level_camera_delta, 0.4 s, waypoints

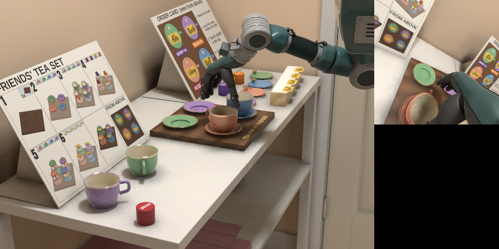R 80 542 1576, 1 100 1, -74 0 67, 94, tips 15 -8 124, 22 101 125, 4 102 125, -13 102 122, -28 101 104. Base. Camera 1433, -1 36 93, 100 2 0

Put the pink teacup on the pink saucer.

R497495507500446500499t499501500i500500500m500500500r500500500l500499501 B500500500
